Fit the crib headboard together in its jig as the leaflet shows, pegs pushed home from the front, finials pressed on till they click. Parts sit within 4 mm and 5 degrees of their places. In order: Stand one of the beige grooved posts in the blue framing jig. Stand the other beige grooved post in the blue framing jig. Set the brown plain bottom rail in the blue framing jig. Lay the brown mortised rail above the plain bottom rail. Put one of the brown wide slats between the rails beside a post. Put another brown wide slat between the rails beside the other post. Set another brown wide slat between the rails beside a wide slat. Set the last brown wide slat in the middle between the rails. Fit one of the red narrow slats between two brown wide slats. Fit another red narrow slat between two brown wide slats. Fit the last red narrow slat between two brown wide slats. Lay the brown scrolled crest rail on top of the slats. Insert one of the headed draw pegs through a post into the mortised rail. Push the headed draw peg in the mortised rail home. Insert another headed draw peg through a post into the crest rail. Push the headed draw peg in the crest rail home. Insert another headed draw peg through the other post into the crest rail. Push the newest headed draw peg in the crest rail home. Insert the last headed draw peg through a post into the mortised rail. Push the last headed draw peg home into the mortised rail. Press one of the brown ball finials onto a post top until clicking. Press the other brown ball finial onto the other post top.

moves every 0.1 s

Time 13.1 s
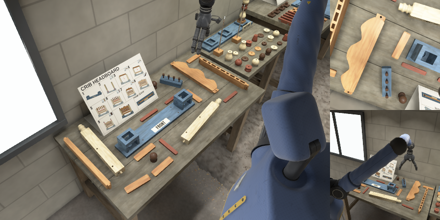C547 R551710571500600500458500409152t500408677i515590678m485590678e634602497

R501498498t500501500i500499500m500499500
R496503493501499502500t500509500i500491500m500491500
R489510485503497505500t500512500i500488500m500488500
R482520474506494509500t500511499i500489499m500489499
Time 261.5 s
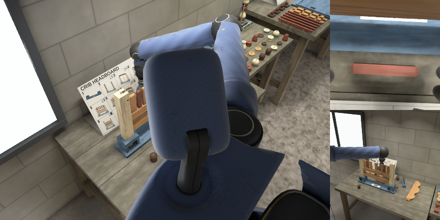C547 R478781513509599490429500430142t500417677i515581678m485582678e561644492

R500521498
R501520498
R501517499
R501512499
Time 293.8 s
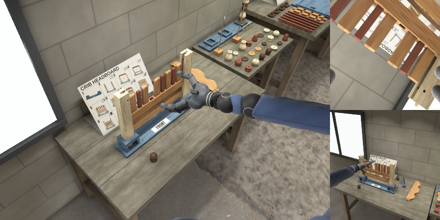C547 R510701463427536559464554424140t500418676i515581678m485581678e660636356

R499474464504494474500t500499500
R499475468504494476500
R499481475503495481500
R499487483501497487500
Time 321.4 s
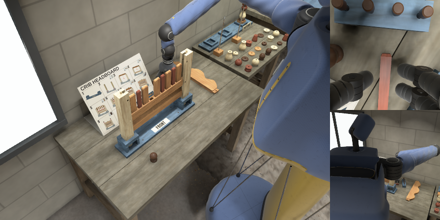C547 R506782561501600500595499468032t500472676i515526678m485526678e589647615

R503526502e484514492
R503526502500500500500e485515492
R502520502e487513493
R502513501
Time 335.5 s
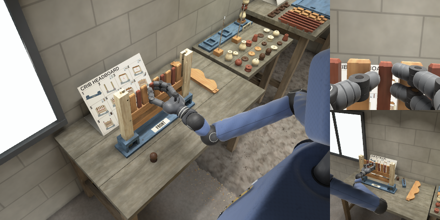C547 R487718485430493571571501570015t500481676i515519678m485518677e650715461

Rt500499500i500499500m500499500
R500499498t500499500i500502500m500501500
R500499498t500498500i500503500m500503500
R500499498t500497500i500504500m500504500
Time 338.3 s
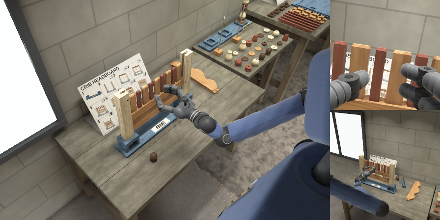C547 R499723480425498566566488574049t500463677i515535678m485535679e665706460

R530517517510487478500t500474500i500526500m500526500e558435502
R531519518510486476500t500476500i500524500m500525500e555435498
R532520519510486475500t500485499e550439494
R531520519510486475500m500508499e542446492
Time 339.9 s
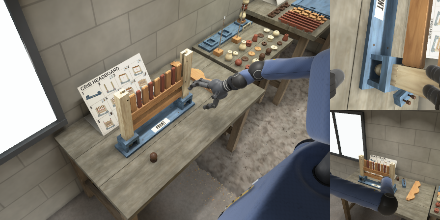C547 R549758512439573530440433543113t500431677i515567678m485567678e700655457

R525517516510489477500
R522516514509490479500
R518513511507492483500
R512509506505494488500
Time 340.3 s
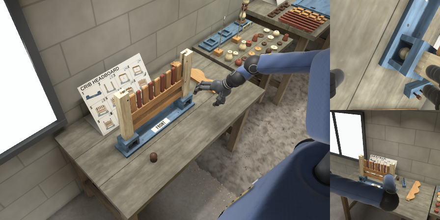C547 R559766519457584533418448524113t500431677i515567678m485567678e695654461

R505504502503497494500
R501500500
hold
hold
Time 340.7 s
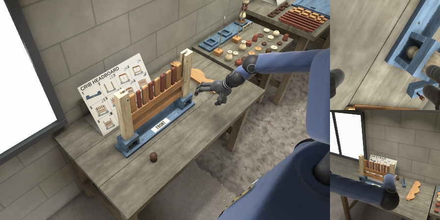C547 R561767520460585534415452520113t500431677i515567678m485567678e694654462

B502498500
B507492500
B515483499
B522474499
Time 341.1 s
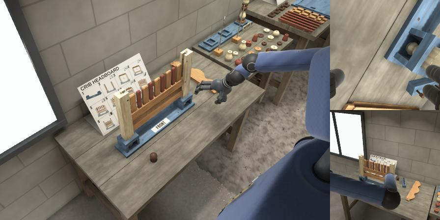C547 R562766523460585534415452520113t500431677i515567678m485567678e695654466

B528467499
B532462500
B534460500
B534460499
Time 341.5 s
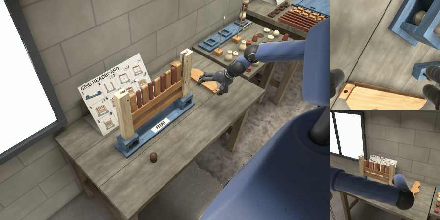C547 R567768543460585534415452520113t500431677i515567678m485567678e700654485

B532463499
B528467500
B522474500
B514483500
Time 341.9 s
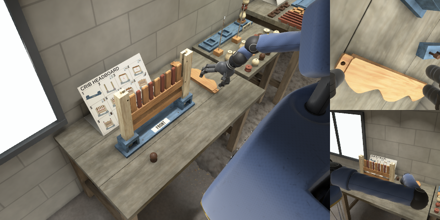C547 R572767561460585534415452520113t500431677i515567678m485567678e705654502

hold
hold
hold
hold
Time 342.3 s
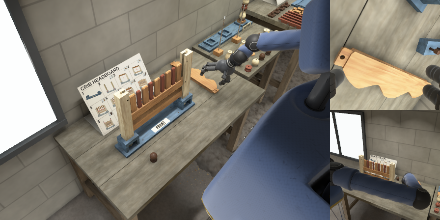C547 R572766562460585534415452520113t500431677i515567678m485567678e706654504

hold
hold
hold
hold
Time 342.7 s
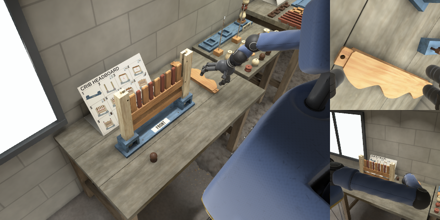C547 R573767563460585534415452520113t500431677i515567678m485567678e706654504

R495500510500495497500
R489503525500490493500
R482506540499485490500
R478508550499481487500e443501533
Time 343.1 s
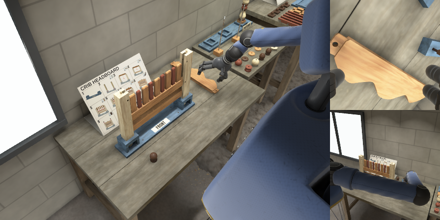C547 R569769572463588529409459509113t500431677i515567678m485567678e696655510

R476507554499478485500e431498536
R477506552499476484500e425495534
R480505543498476485500e425496529
R483504535497475485500e424493524
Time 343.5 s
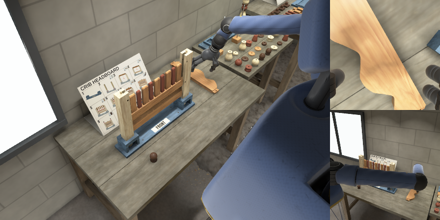C547 R559774593474595516405478478113t500431677i515567678m485567678e668653523

R486504525496475486500
R488502517496475488500
R491502510496476489500
R494501506496478490500
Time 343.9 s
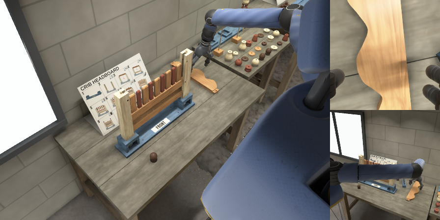C547 R555776601487599502417491445113t500431677i515567678m485567678e641650529

R495500504496483491500
R496499502498489493500
R498499500499494496500
hold
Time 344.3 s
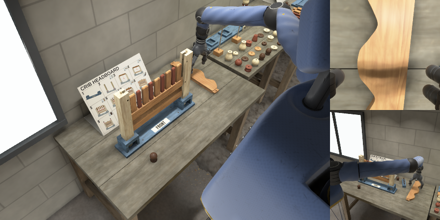C547 R553776602496600497428495431113t500431677i515567678m485567678e626649529

hold
hold
R499507498
R500516498
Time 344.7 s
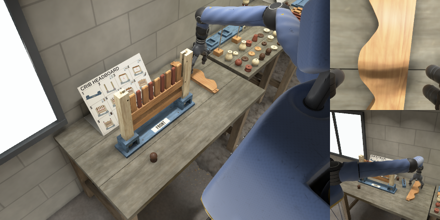C547 R553777602497600497428495431113t500431677i515567678m485567678e625650529

R501523497
R501523498
R501519499
R501515498
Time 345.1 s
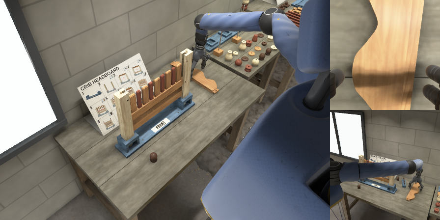C547 R553787602497600496428495431113t500431677i515567678m485567678e622656529

R501510498
R500508498
hold
hold
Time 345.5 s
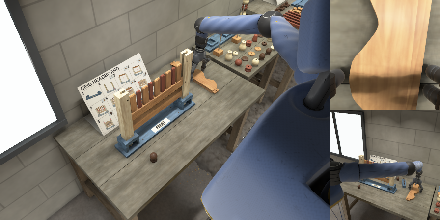C547 R554792602497600497428495431113t500431677i515567678m485567678e621659528

R499498499
hold
Rt500505500i500497500m500496500
Rt500513500i500489500m500488500
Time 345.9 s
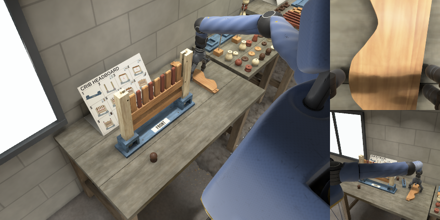C547 R554792602497600497428495431108t500434677i515565678m485564678e621659528

Ri500489500m500488500
Ri500489500m500495500
Rt500493500i500501500m500499500
Rt500502501i500495500m500493500
Rt500513500i500489500m500487500
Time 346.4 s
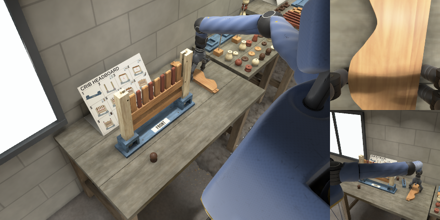C547 R553792602497600497428496431095t500439677i515557678m485556678e621659528

Rt500521499i500483499m500482499
R500496498
R500487498t500523498i500480498m500479498e494493502
R500476498t500524498e499487502
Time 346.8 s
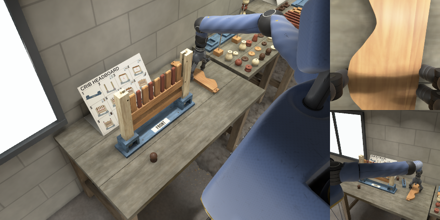C547 R554790602497600497428496431092t500440677i515555678m485555678e622657529

R500465498501499500500
R500459495503497500500
R499455492507493501500
R498453488511490503500
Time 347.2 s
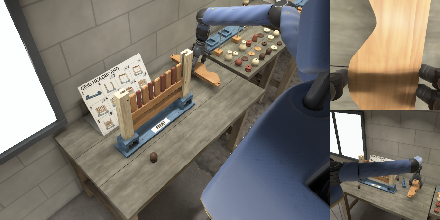C547 R553774600496600504433500426092t500440677i515555678m485555678e631647529

R498452486513488503500
R498453485514487503500
R497454485514487503500e542477492
R498455485514488504500e541480491
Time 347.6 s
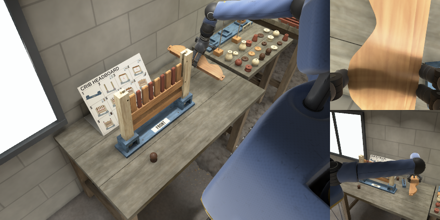C547 R552755595489597523447514417092t500440677i515555678m485555678e651636527

R498454485514487504500e539482490
R498453486514487504500
R499456485514487503500
R499455486515487503500
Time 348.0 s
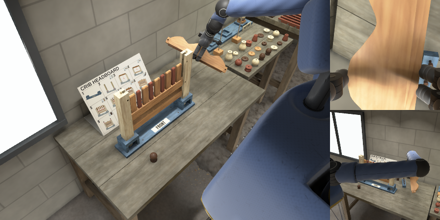C547 R552737590478589540462530412092t500440677i515555678m485555678e668629523

R498455486515487504500
R498455486514488504500e535493485
R499455486514488503500
R498455486515487503500
